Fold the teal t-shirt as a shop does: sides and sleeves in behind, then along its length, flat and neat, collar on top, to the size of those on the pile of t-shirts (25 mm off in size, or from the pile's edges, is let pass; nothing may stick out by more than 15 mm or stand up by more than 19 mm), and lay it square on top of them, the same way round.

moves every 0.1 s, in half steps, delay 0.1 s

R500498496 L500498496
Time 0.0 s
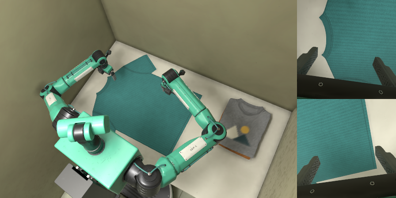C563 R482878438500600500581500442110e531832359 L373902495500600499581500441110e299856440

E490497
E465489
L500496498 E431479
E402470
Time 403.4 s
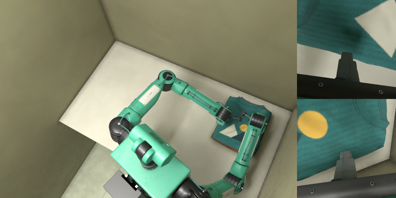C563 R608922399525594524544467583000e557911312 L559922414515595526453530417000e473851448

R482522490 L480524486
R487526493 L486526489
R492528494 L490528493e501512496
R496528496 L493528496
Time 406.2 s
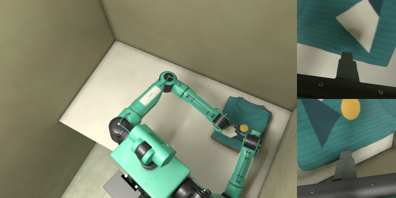C563 R601920378533588535539454579000e550920288 L555920404516595526453531417000e475852447

hold
R486498480503500497500 L485498481
R476498462 L475496463e509496494
R472496454504500499500 L471496453e510498493
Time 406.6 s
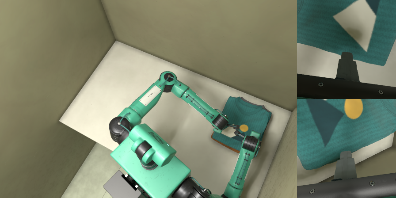C563 R599920375534587536539452579000e549921286 L553921402515595526453530417000e475852447

R475496457504500499500 L475496457
R485498476 L483498474
R494498494
hold
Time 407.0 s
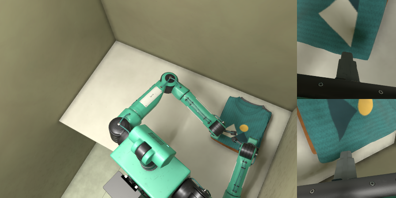C563 R595919368534586538538450578000e545923277 L549920394516595527453531417000e477852445

hold
R511500497493500487500 L489482503500500500540
R526502495485500476500 L480466505501500499540
R530504493483500474500 L476462507501500499540
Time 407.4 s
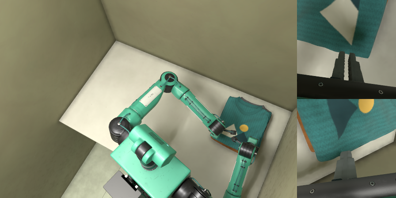C563 R598920368540585535535451580000e546923277 L548917395516595527453531417019e476851446

R530506493485500476500e516490496 L474464508500500500530
R534508492485502479500e514492497 L473466510
R535508490486502480500e517490497 L472470511
R534510492489500483500 L472474511
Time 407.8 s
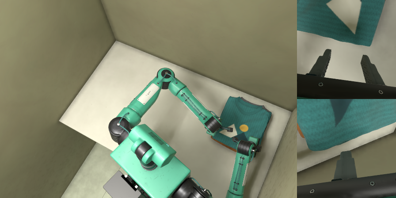C563 R605922366554581524527456586000e550920275 L543910397516595527453531417060e473847450

R527514493492500486500 L470474512
R520518495493502487500 L467476512
R513520496494502491500 L465476512
R509524497497500494500 L463478514
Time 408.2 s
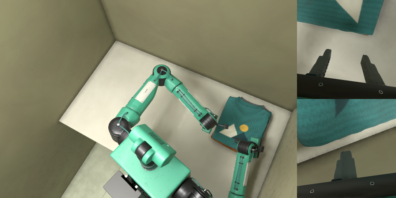C563 R611926365562576518524459588000e552919273 L536905400516595527453531417060e467844454

R506526497499500496500 L463478517
R501526499 L462478515
R500524500499500499500 L460480517
R497522500 L459480518
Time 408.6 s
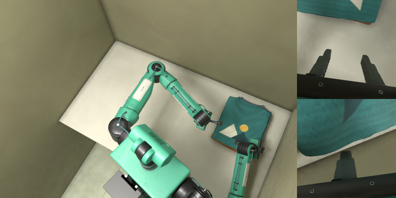C563 R613932364564575517523460589000e551919271 L528900403516595527453531417060e461841458

R496514501 L459480518
R494506500 L456482518e457486519
R493502501501500501500e494504503 L453484521e455484519
R491498503503500503500e496508507 L452486522
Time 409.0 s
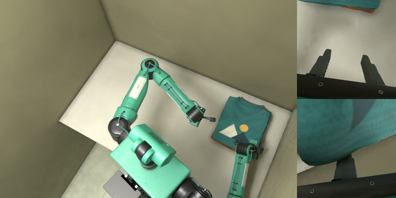C563 R612935365564575517523460589000e550919271 L519896407516595527453531417060e452839462

R490498504503500506500 L452488522
R490496504504500507500 L450488521
R489498506506500509500 L449490522
R486498506507500510500 L447492524
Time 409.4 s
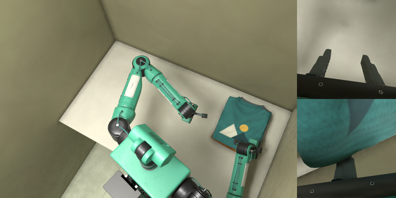C563 R611935366561577519524459588000e549920272 L509894412516595527453531417060e440837467

R486498506506500509500 L450494524
R491498503503500506500 L469496514
L489498503
hold
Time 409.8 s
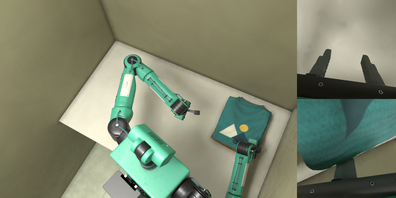C563 R608935367556580522527457586000e548921273 L500893417516595527453531417060e428836469

hold
hold
hold
R506496494497500494500 L499498499
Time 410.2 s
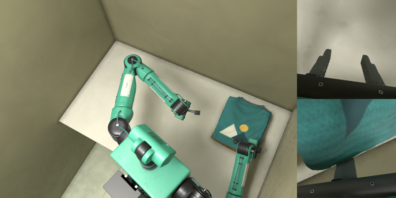C563 R609935367556580522527457586000e548921273 L500893416516595527453531417060e428836469

R513494490494500491500
R513490490496500493500
R509486494497500494500
R503476497
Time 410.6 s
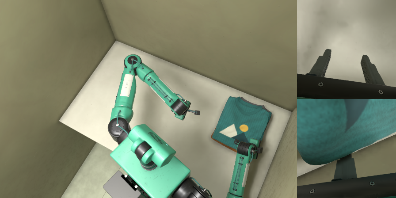C563 R611934365560577519525459588000e550920272 L501893416516595527453531417060e428836469

R499468501
R499464504501500501500
R499464507503500503500
R494470508504500507500
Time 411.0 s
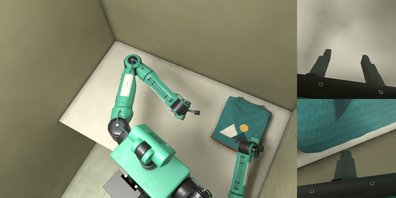C563 R611927366560577520525458588000e552919273 L501893416516595527453531417060e428836469

R490474515506498511500
R483476522508498514500e498504535
R477480528511500520500
R471484531514500526500
